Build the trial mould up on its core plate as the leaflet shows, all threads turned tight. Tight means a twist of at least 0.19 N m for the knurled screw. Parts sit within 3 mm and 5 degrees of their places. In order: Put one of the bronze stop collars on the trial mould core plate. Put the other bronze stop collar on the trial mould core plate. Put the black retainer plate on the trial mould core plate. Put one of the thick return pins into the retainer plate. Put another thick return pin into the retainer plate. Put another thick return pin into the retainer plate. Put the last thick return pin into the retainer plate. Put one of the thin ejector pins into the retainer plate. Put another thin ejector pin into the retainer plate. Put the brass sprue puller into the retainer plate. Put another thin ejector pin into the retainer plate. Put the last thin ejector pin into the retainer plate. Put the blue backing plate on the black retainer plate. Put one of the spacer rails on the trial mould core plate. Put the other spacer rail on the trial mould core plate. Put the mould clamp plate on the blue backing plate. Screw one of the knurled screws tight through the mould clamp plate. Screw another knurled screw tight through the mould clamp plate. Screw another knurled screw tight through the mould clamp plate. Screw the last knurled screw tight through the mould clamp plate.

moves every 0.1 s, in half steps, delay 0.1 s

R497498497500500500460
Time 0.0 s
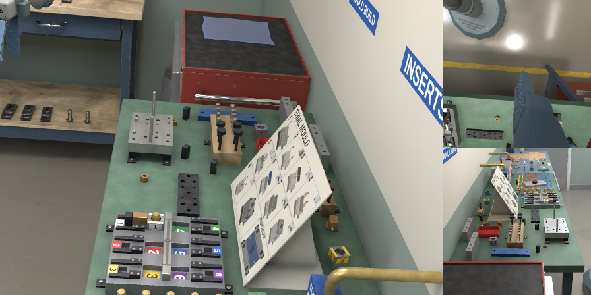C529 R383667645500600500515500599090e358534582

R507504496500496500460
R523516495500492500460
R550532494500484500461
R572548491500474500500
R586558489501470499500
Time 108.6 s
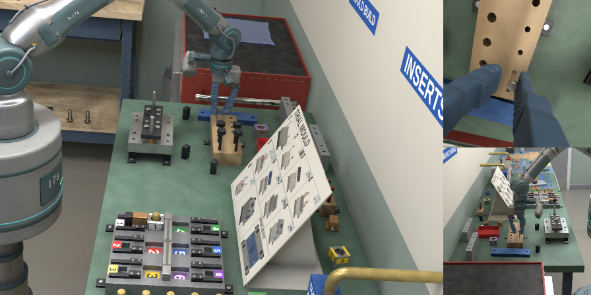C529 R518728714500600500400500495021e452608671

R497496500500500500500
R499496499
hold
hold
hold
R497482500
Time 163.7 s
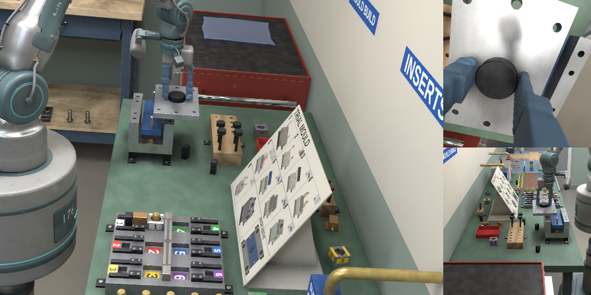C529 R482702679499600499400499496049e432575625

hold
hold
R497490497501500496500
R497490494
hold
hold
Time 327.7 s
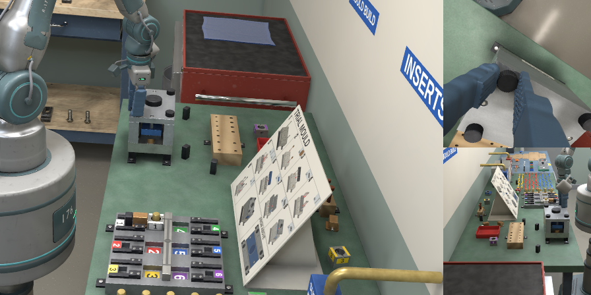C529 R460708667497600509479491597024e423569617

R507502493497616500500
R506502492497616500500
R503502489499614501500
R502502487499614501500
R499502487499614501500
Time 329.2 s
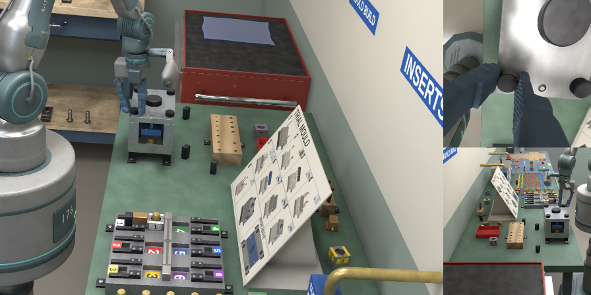C529 R463708663508600499599492490024e421568618

R496502499500502500508
hold
hold
R494502500500494500500
R499498504500456500500
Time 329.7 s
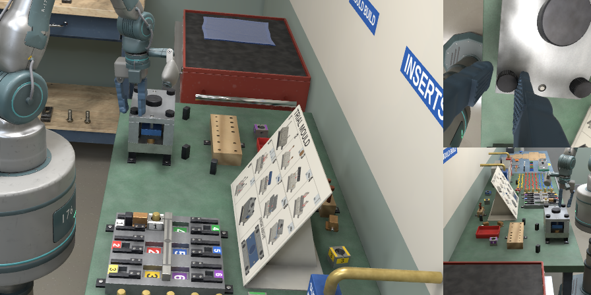C529 R463708663508600499599492490032e421569618

R500496511501416501500
R497496514501396501500
R493496510503390500500
R489498508503390500500
R486498508501392499500
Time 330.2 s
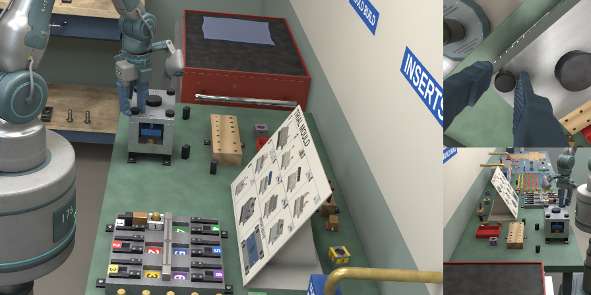C529 R462708667504600506567493574032e422568617

R484498507501392499500
R483496503503390500500
R483496500501390501500
R483498497501392501500
R483498494503392500500
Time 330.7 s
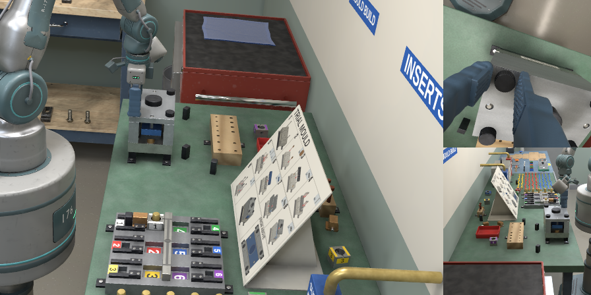C529 R459708668497600508473492596032e422569617

R483498491503390500500
R485496487501390501500
R489498486500392500500
R492498486501392499500
R493498484500392500500
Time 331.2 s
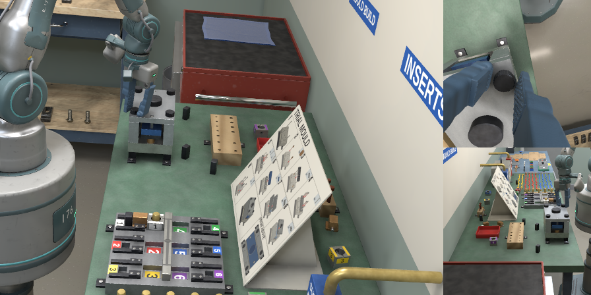C529 R456708665491600503408491537032e423569617

R497498483500392500500
R502500484501396501500
R504502490501426501500
R504502496500462500468
R504502499499484499500
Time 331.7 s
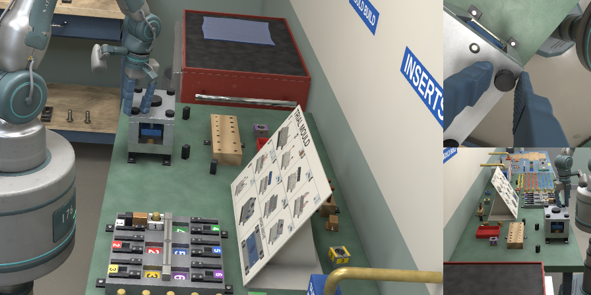C529 R456708662490599496411490456032e424569619

hold
hold
hold
hold
R497502497501508499500
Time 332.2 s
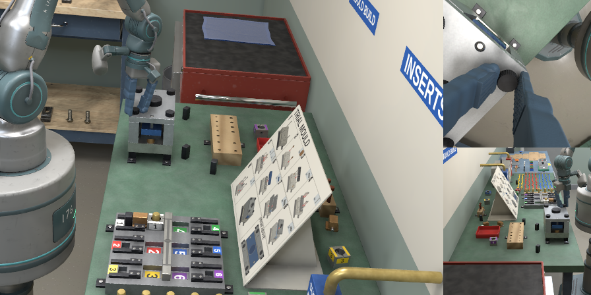C529 R457708663491599495413489452024e424570619

R496502501501546499500
R494502506501588499500
R496502507500606500500
R497502508500610500500
R498502507500610500500
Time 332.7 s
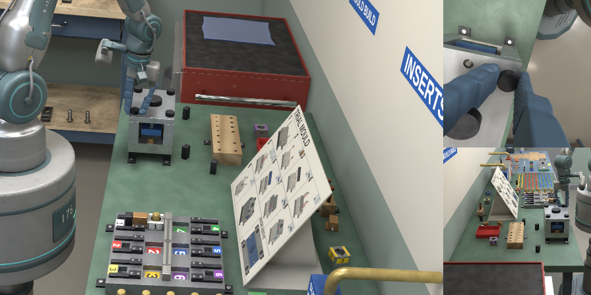C529 R457708664490600501401490511023e424569618

R501502507499610501500
R503502506499610501500
R504502504499610499500
R504502501499612499500
R506502500499612501500
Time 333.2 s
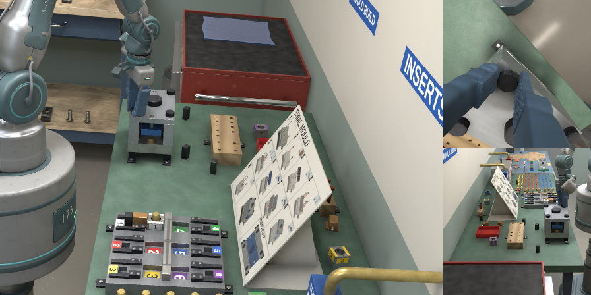C529 R459708667495600508456491589023e423569617

R506502497499610501500
R509502494499612501500
R510502493500612500500
R510502490499612499500
R504502487499612499500
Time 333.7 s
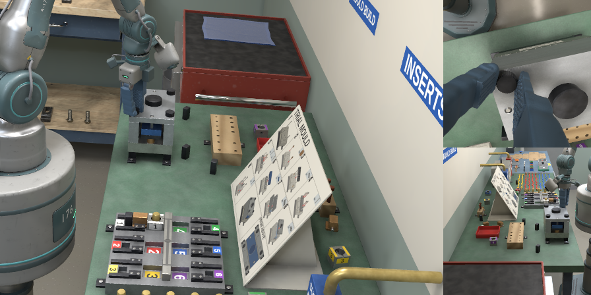C529 R462708667504600507560492580024e422568617

R503502486500612500500
R502502484500614500500
R500502483499608501500
R496502487499574501500
R494502491499542499500
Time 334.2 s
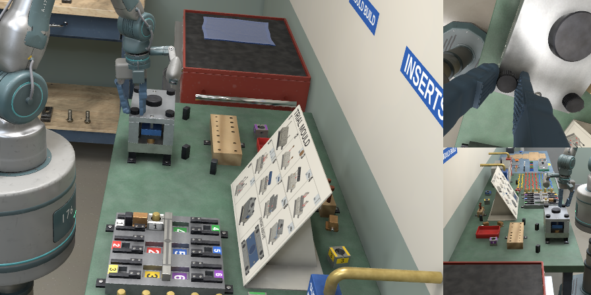C529 R463708664507600501599493507024e421568617

R494502494499522499500
R496502496500514500500
R496502496500512500500
R496502496500512500500
hold
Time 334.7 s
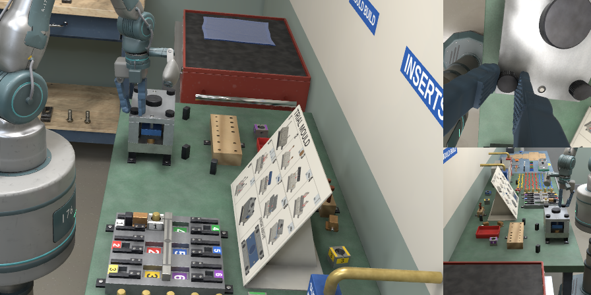C529 R463708664507600499599493491023e421569618

hold
R494502497500504500510
R494502497500504500509
hold
hold
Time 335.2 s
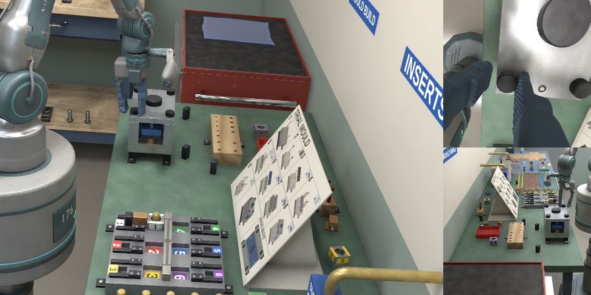C529 R463708664507600499599492490033e421569618

R494502497
R497500497
R499498496
R499484496
R500470497500498500500
R503466500500490500500
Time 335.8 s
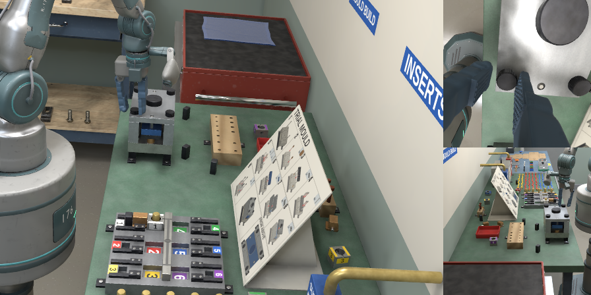C529 R463707663507600499599493489032e421568617

R507472502500478500500
R517484503500458500500
R525492506501440499500
R528498506501430499500
R527498508501428499500
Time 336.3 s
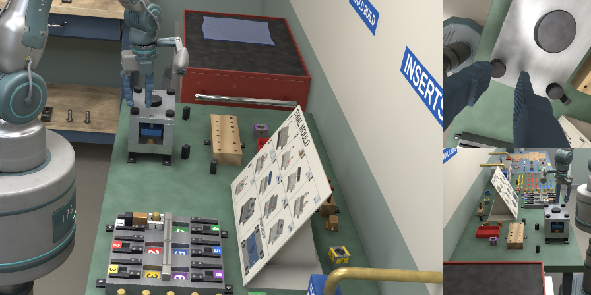C529 R468702665507600502596493526032e420567614

R527498508501428499500
R527498508500426500500
R528498506500426500500
R528498506503428500500
R527496505503428500500
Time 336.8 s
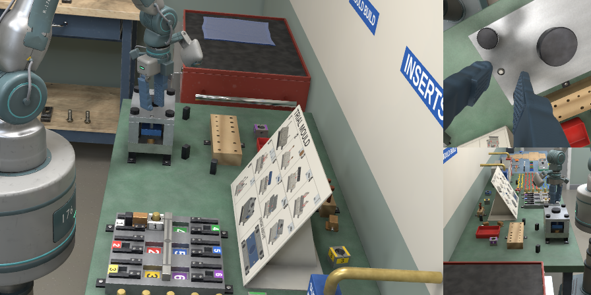C529 R476702667504600506558493581032e425569616

R525496506501428499500
R524498508501434499500
R521502505501444499500
R516508502501460499500
R507516499500474500500
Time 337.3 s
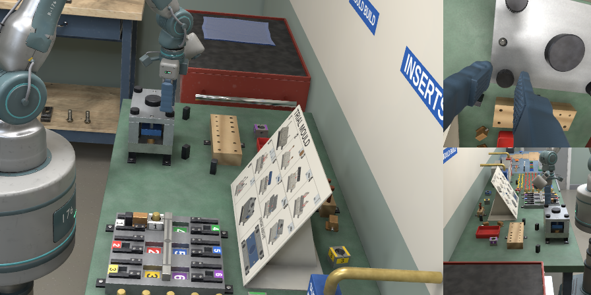C529 R483703669499600509503491600032e431571617

R500522500500488500500
R499526499
R497520494
R497510491
hold
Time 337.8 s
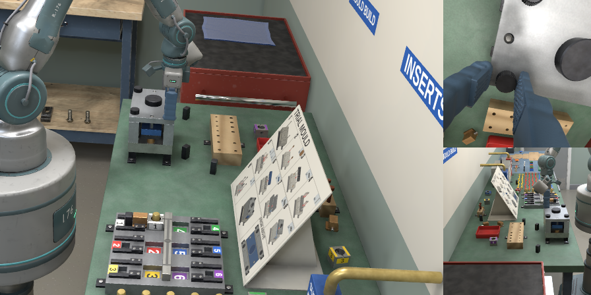C529 R484709669499600509495491600032e435574620

hold
R497502494500500500468
hold
hold
hold
R499502496499508501500
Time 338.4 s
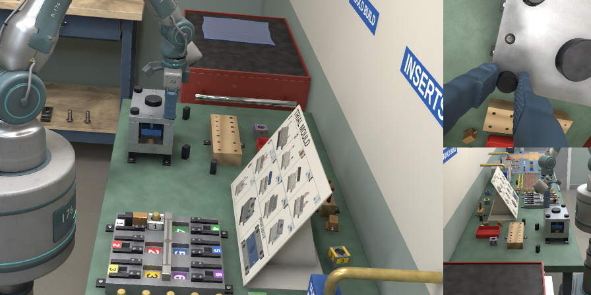C529 R484709668499600510495490599024e435574620

R501502496497540503500
R506502494497576503500
R507504493499596501500
R507504490499598499500
R506504489499598499500
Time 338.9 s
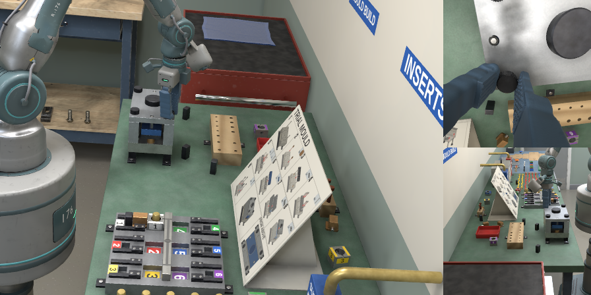C529 R486709668502600508539492592024e435574620

R502504487500600500500
R500504486500600500500
R502504484497600500500
R497504483497600500500
R496504484497594500500
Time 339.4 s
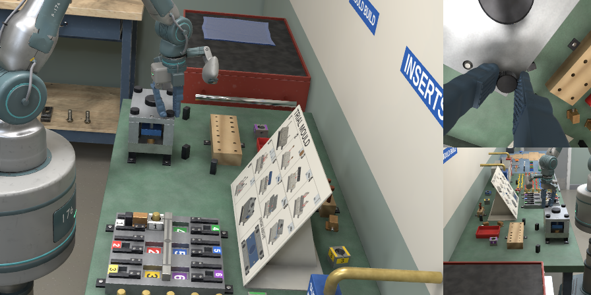C529 R488709666507600503596492527024e434574621

R495504489499568501500
R493502493500538500500
R494502494500520500500
R494502494500514500500
R496504496500512500500
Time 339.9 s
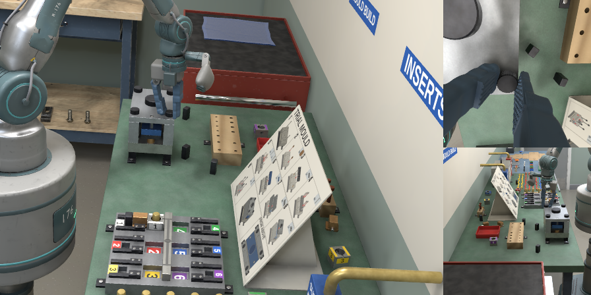C529 R488709664507600498597492476023e434574621

R496504496500510500500
hold
hold
R496504496500502500510
R496504496500502500508
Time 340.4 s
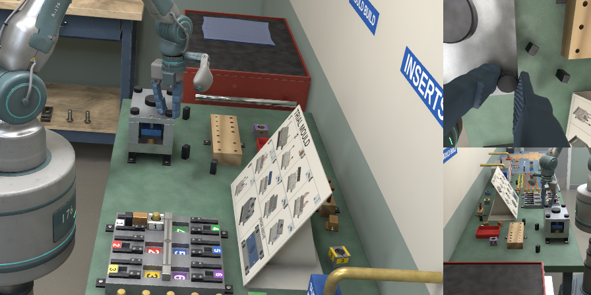C529 R487709664507600498595492471023e434574621

hold
hold
R494502497
R497492497
R499478496500500500540
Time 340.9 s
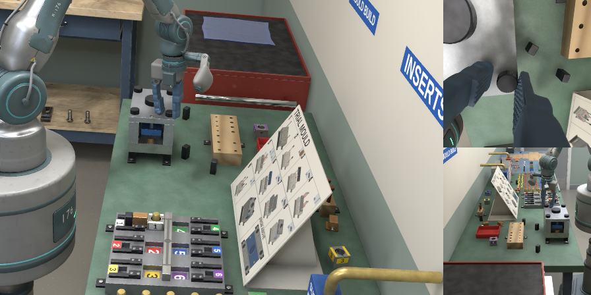C529 R488708664507600497595493470031e434574621

R499446496500500500540
R497418497500500500540
R497404497500500500540
R499406499500500500519
R499420499
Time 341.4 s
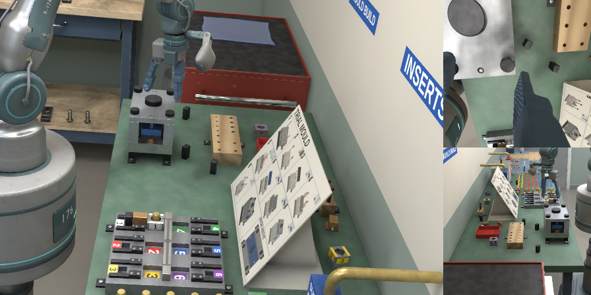C529 R488691664507600498595492471079e427569615

R499438499
R499460499
R499478499
hold
R497496497
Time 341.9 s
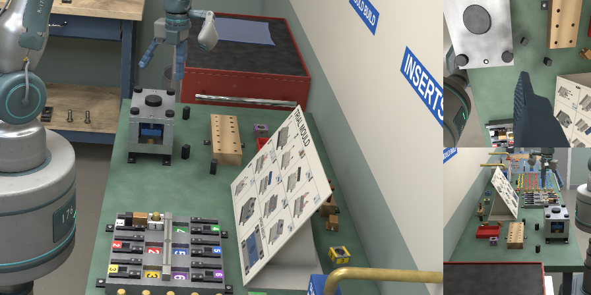C529 R488679664507600497595493471090e422566610

hold
hold
hold
hold
hold
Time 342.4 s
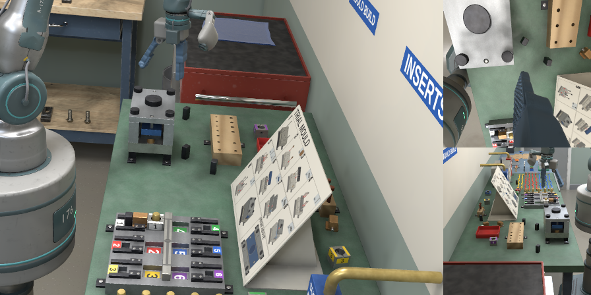C529 R488679664507600497595493470090e422566610

hold
hold
hold
hold
hold
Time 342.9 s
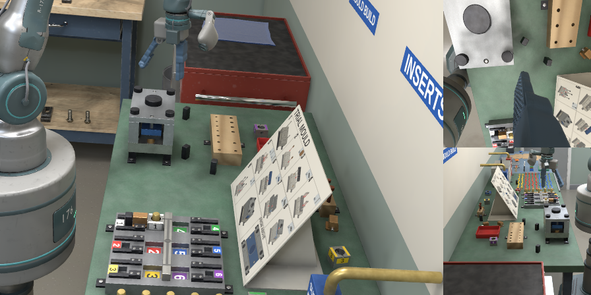C529 R488679664507600497595493470090e422566610

done
